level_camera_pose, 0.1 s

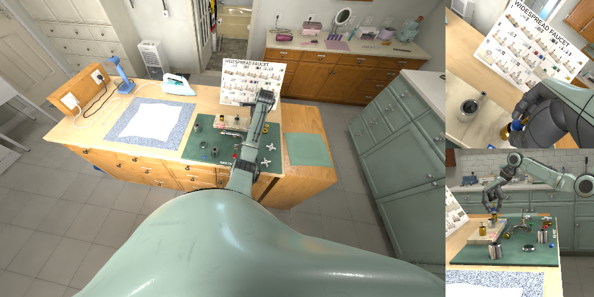R 189 655 675, 0 100 0, 19 0 98, 19, tips 20 35 148, 31 74 150, 8 74 150, -14 51 69. Camera 762, 0 83 56, 100 0 0
R547664419500600500519500598019t500500500i500500500m500500500r500500500

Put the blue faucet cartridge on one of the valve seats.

R548665419500600500519500598004t501506499i499498500m500498499
